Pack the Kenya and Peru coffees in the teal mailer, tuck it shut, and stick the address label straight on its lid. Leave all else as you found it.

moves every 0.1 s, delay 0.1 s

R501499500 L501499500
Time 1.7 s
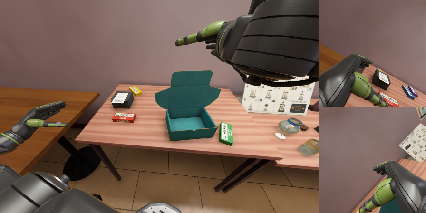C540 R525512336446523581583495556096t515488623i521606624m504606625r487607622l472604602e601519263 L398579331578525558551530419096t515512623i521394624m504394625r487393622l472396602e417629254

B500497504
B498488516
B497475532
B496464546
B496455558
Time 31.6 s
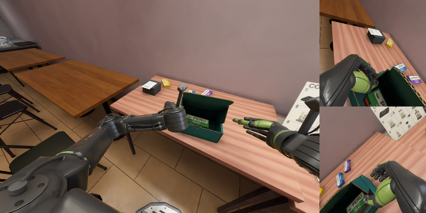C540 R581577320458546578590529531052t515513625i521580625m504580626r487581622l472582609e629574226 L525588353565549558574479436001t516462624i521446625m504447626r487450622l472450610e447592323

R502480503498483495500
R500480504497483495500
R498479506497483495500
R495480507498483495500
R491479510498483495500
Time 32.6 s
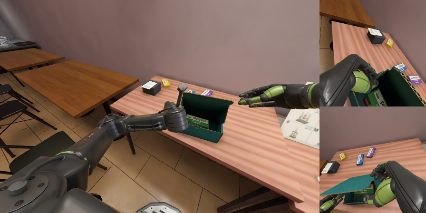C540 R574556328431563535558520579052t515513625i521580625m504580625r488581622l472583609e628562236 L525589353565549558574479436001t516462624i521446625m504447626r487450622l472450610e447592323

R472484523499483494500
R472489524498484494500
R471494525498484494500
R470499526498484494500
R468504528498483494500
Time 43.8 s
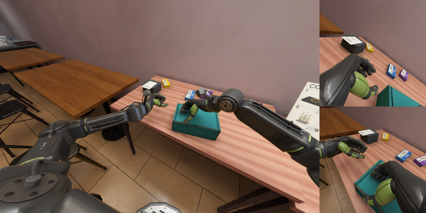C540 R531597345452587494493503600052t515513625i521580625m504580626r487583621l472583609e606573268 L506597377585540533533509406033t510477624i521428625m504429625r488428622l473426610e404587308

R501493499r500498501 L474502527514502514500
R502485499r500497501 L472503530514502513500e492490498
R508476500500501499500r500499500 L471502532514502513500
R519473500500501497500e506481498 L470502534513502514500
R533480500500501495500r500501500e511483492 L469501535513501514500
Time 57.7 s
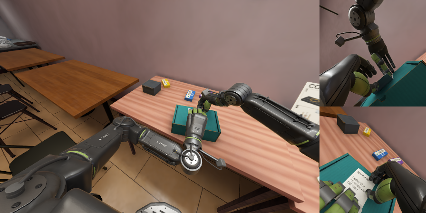C540 R556599358482598506501494600022t515528624i521566626m504565625r488567621l472569609e608566268 L544594339519548586473587458020t514471624i521435626m504436625r487435622l472433609e460593322

hold
R498501497499499500500 L496498497
R497494492499497500500 L490497492e493508496
R494489487499497500500m500507503 L478494496e478516493
R492487482m500502500 L463489510e458510496
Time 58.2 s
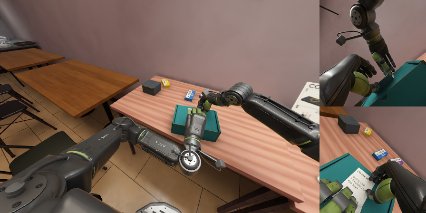C540 R556599356482598505499495600025t515528624i521566626m504570627r488567621l472569609e608566267 L543593337519548586473586458020t515471624i521435626m504436625r487435622l472433609e458595321

R491494477m500495498 L453486521e445495502
R490506473501500500500m500494497 L451485525e442483503
R493513476m500495498 L453485526e442479500
R497511487 L453484526e441476495
R496501497 L457486524e447476491
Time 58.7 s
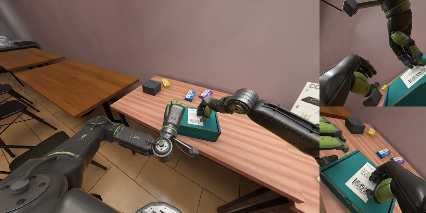C540 R552599344482598506498494600023t515528624i521566626m504567626r488567621l472569609e613566262 L520587348520548585473586457020t515471624i521435626m504436625r487435622l472433609e431592321

R493487501 L465489519e458479490
R489486503 L477492513
R486500503 L490496505
R488510502 L498498500
R494511501
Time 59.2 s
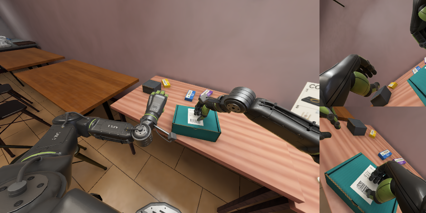C540 R547598345482598505498494600023t515528624i521566626m504566625r488567621l472569609e611566266 L504582357520548585473586457020t515471624i521435626m504436625r487435622l472433609e412582316

R497501500
R494487500
R489486502
R485499503
R488510502
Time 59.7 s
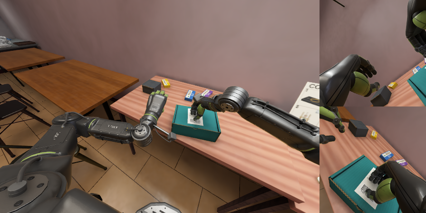C540 R543597346482598505498494600023t515528624i521566626m504566625r488567621l472569609e607566269 L504582356519548585473586457020t515471624i521435626m504436625r487435622l472433609e412583316

R494511500e497504502
R500507499e500500500
hold
hold
hold
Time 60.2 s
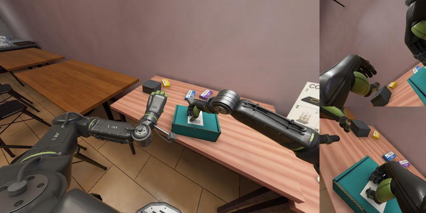C540 R540600347482598506498494600023t515528624i521566626m504566625r488567621l472569609e607566270 L504582356519548585473586457020t515471624i521435626m504436625r487435622l472433609e412583316

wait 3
Rm500501501 L502499499
hold
Rm500501502
hold
hold
R500498495505500498500
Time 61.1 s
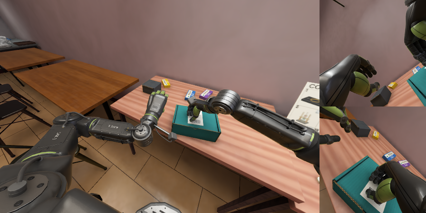C540 R540600347482598506498493600022t515528624i521566626m504565625r488566621l472569609e607566269 L505582357519548585473586457020t515471624i521435626m504436625r487435622l472433609e413583317

R499494492510500497500
R499498493509500498500
R501503496505499499500m500500499
R505495497
R510485497
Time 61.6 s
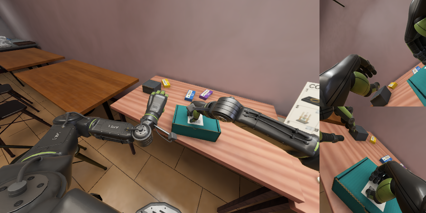C540 R540599345485597517496482598023t515528624i521566626m504566626r488566621l472569609e609568267 L505582357519548585473586457020t515471624i521435626m504436625r487435622l472433609e412583317

R512491496
R513506495
R509512496
R504507498
R504494498
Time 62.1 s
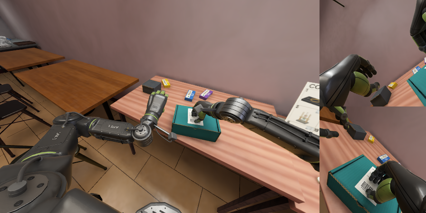C540 R545599344485597517497482598023t515528624i521566626m504566626r488566621l472569609e612568263 L505582357519548585473586457020t515471624i521435626m504436625r487435622l472433609e412583317

R508484497
R511491496
R513506496t500499500
R509513497
R503509498
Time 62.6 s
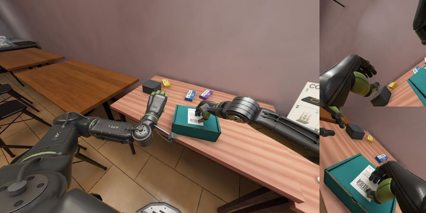C540 R550598343485597517497482598023t515528624i521566626m504566626r488566621l472569609e615568260 L505582357519548585473586457020t515471624i521435626m504436625r487435622l472433609e412583317

R500504499
R500503499500501500500
Rt500499501
hold
R500500500t500491501i500506500m500506500r500506500l500506500 L499498500t500505500i500495500m500494500r500495500l500495500
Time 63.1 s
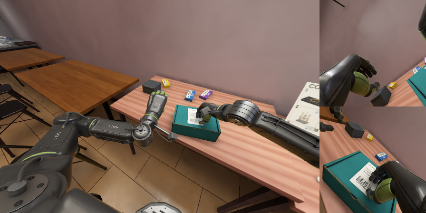C540 R551600343485597517497482598022t515529624i521566626m504566626r488566621l472569609e616569259 L505582357519548585473586457020t515471624i521435626m504436625r487435622l472433609e412583317

R500489500t500476500i500518500m500514500r500515500l500518500e501491501 L490492505t500517500i500483500m500487500r500483500l499483500
R502475498t500464499i500524500m500519501r500523501l499523499 L479485512t500526500i500476500m500474500r500476500l500476499
R514464491t500477499i500519500m500516500l500517498 L469478518i500479500l500481498
R529464484t500493499m500512499r500511500 L463475521r500489500l501491498
R540471479t500503500m500507499r500504499 L467477519l501498499
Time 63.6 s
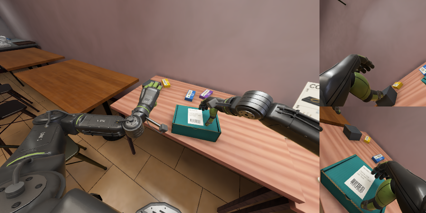C540 R555589340486597517497482598076t515498624i521591626m504587626r488590622l472593608e617563257 L495576363519548585473586457071t515496625i521410626m504410626r487411622l472408608e404577312

R547479477 L475482515501500501500r500498500
R550483476e521492456 L487490508
R550484476 L496496502500500500500
R548484476
R548483476 L500499499
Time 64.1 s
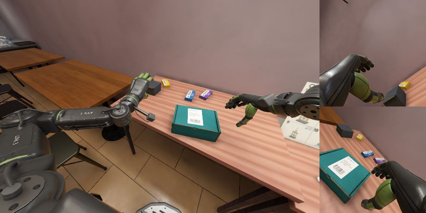C540 R580578328485597517497482598076t515501624i521592626m504592625r488592622l472592608e628559237 L485570369519548585473586457075t515498624i521408626m504408625r487408622l473409609e393569305

R540485479
R530489484
R516494491
R505498497
hold
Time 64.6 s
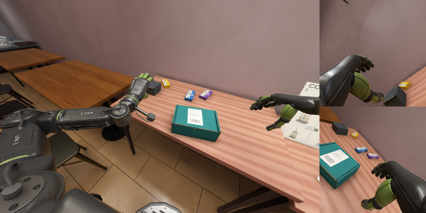C540 R597573320485597517497482598076t515501624i521592626m504592625r488592622l472592608e631557222 L485570369519548586473586458075t515498624i521408626m504408625r487408622l473409609e393569306

hold
hold
hold
hold
hold
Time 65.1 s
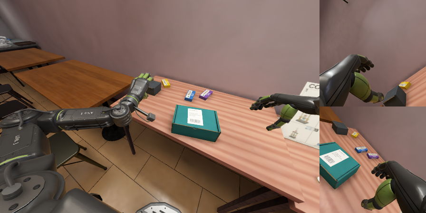C540 R597573320485597517497482598076t515501624i521592626m504592625r488592622l472592608e631557222 L485570369519548586473586457075t515498624i521408626m504408625r487408622l473409609e393569306

hold
hold
hold
hold
hold
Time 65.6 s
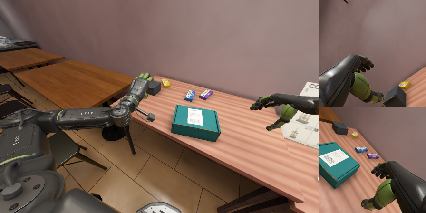C540 R597573320485597517497482598076t515501624i521592626m504592625r488592622l472592608e631557222 L485570369519548586473586457075t515498624i521408626m504408625r487408622l473409609e393569305

done
